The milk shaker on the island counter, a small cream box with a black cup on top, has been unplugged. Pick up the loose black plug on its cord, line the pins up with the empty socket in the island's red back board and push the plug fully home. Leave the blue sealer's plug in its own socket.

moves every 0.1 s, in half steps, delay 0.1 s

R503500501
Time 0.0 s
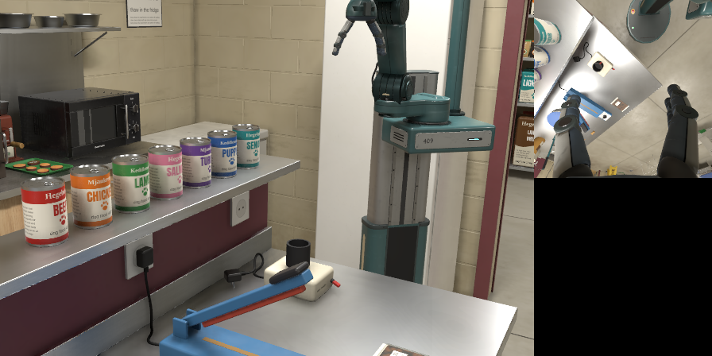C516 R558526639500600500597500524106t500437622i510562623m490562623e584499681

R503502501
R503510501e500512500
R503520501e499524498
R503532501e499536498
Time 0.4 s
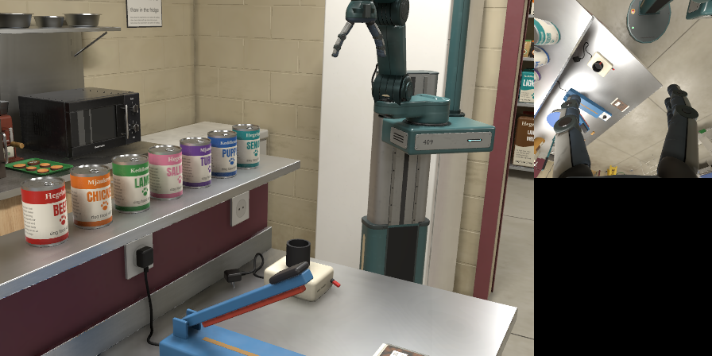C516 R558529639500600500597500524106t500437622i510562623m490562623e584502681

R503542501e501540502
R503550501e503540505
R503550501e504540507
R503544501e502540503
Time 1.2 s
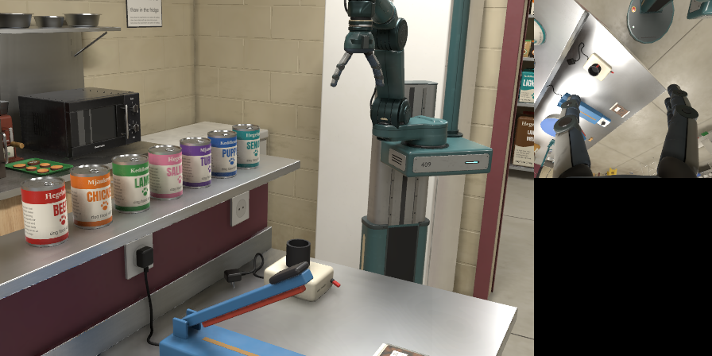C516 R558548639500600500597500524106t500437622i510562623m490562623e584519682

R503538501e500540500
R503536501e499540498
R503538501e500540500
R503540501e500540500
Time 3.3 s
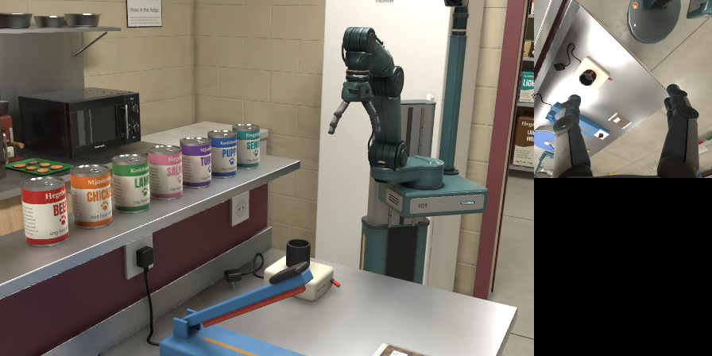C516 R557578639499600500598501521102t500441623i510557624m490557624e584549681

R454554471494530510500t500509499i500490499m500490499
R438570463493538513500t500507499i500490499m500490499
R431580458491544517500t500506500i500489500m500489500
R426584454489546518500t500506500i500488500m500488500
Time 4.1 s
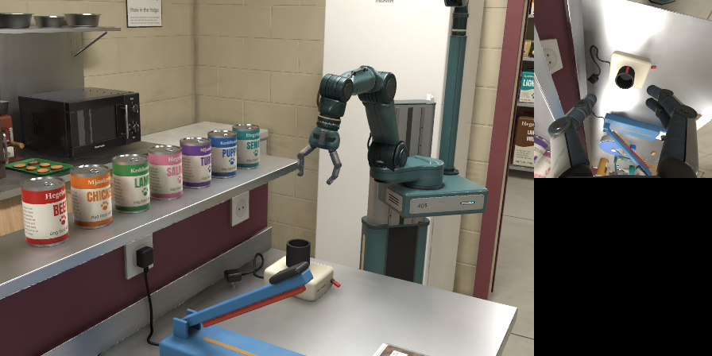C516 R528609622479597494591518462062t500460622i510536623m490536623e575555671

R422586468480546513500t500499500i500498500m500498500
R421588473480544513500t500502500
R421588478480542513500
R420588483477542513500i500502500m500502500
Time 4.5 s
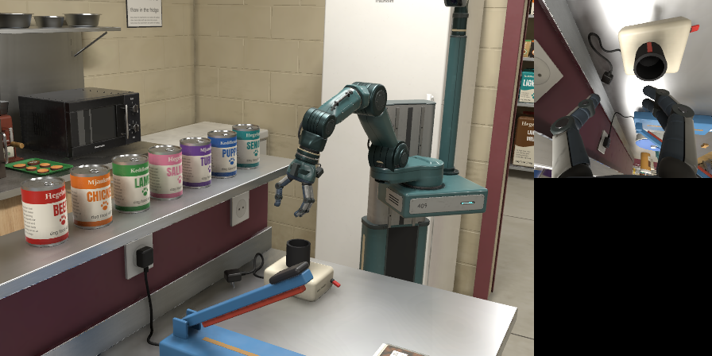C516 R511628615467594490571518432055t500463622i510533623m490533623e566564663

R420588488476540511500e449562478
R425584494478536510500
R431578500480532509500
R446560498483526510500
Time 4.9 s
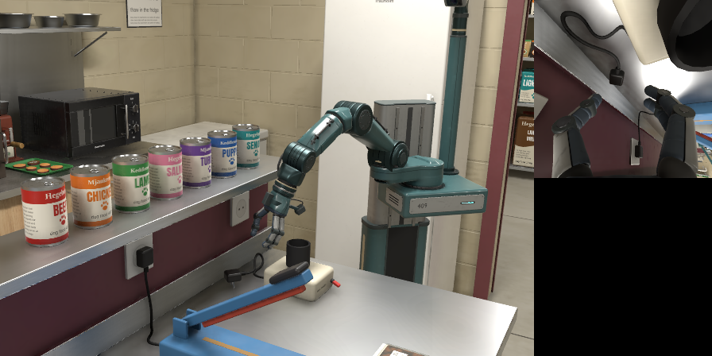C516 R494647613457589487548510413054t500465622i510534623m490534623e556577658

R462542498488520507500
R481522499493510504500
hold
hold
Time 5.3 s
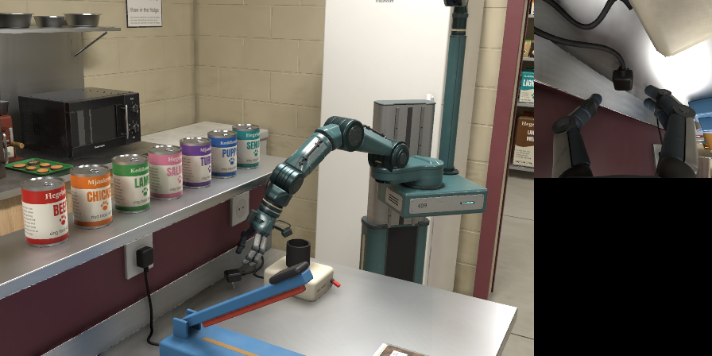C516 R487655612452587485537505407054t500465622i510534623m490534623e553583656

hold
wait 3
R504498503
hold
hold
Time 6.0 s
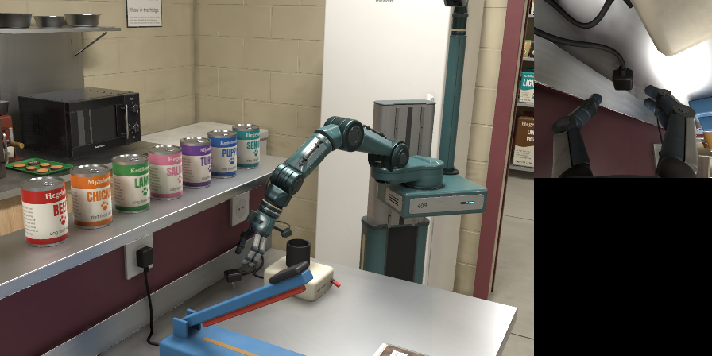C516 R487655612452587485537505407055t500465622i510534623m490534623e553583657

hold
R496508500t500504500i500497500m500497500
R489520497t500516497i500488499m500488499
R483534494499500498500t500505500i500496500m500496500
R477542492t500518496i500485498m500485498
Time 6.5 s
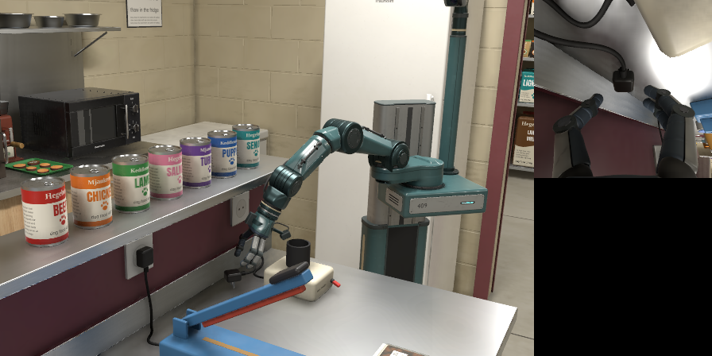C516 R485658612452587485537505407041t500473621i510529623m490529623e551588655

R478540494t500495501i500502500m500502500
R484530495t500494501
R495518498t500489502i500507501m500507501
Rt500492502i500504501
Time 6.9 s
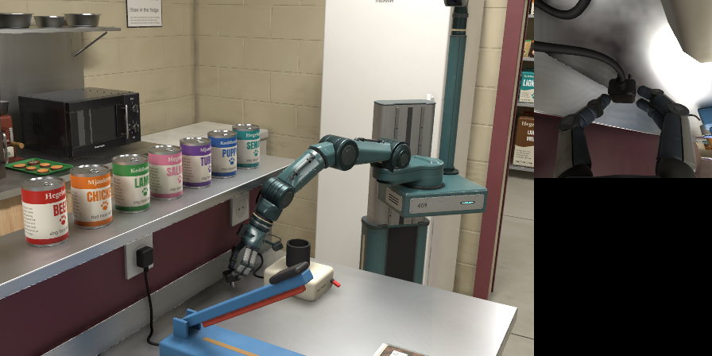C516 R481665611453587485537504407041t500472622i510527623m490527623e549598654

hold
hold
hold
Rt500501500
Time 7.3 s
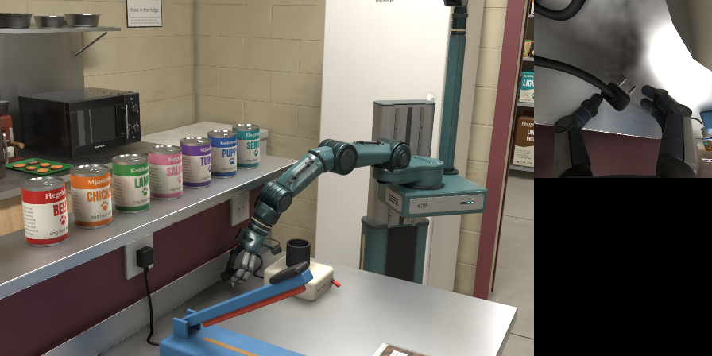C516 R480667610453587485537504407049t500466623i510530623m490529623e549598654

Rt500502500
R502496503t500503499
Rt500503499
R504498503
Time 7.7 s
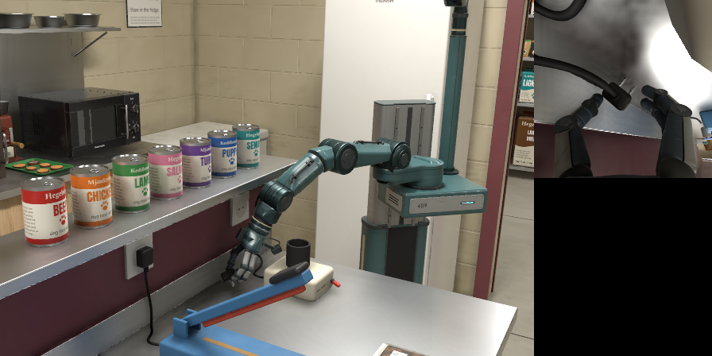C516 R480666610453587485537504407047t500468622i510530623m490530623e549598654

hold
hold
hold
R504498500500498500500
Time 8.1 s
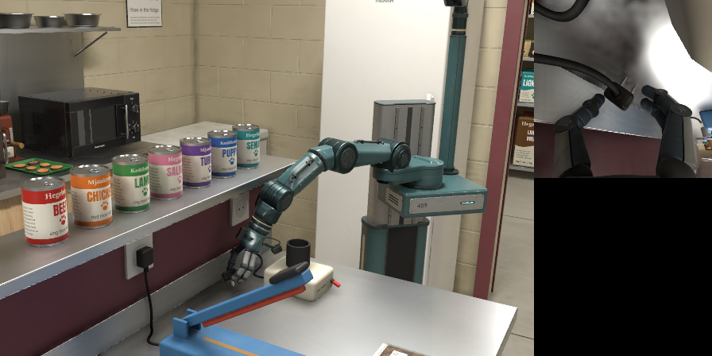C516 R480666610453587485537504407046t500469622i510530623m490530623e549598654

R505498497500496500500
R507496496500494500500
R508496498500494500500
R508494498500494500500
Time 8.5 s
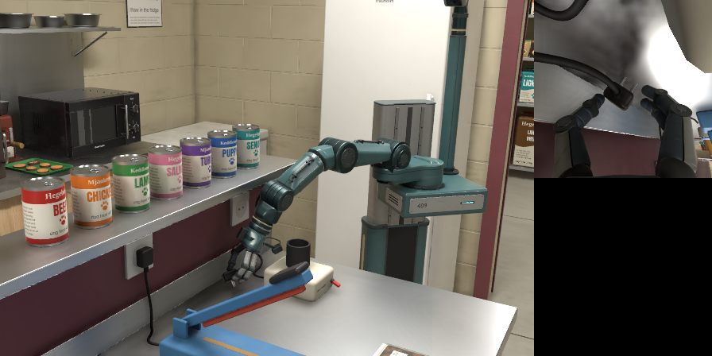C516 R481666609453587484540504409046t500469622i510530623m490530623e549597654

R510494497500492500500t500501501
R510494494500490500500
R510494494500490500500
R510494494500492500500
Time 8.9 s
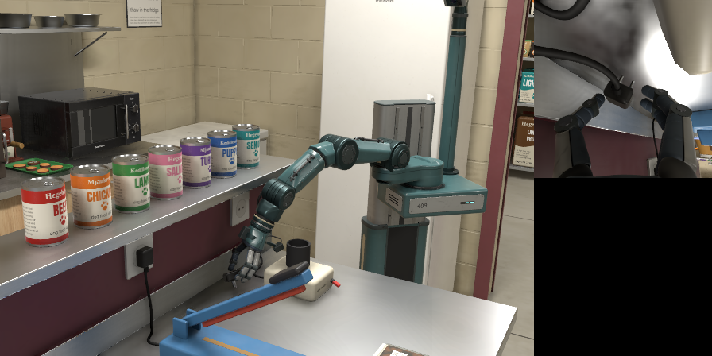C516 R483665608454587481546505411046t500469623i510530623m490530623e549595655

R510496494500492500500
R510496494500492500500
R508496493500492500500t500501499
R508498493499492498500
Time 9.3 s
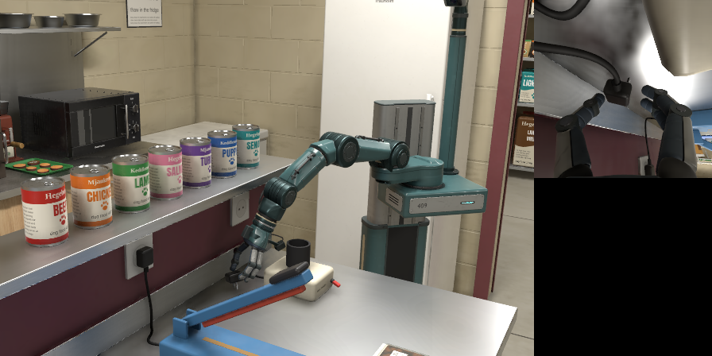C516 R484664607456587478551505414046t500469623i510530623m490530623e550593655

R507500496499494498500t500501499
R506500499498496501500
hold
R503500501500500500500
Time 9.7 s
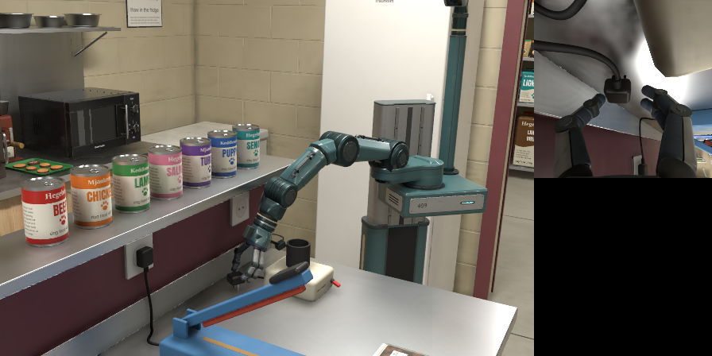C516 R485664606457587476555504416045t500470622i510530623m490530623e550593655

hold
hold
R499498503t500497501i500502500m500503500
R497496506t500496501
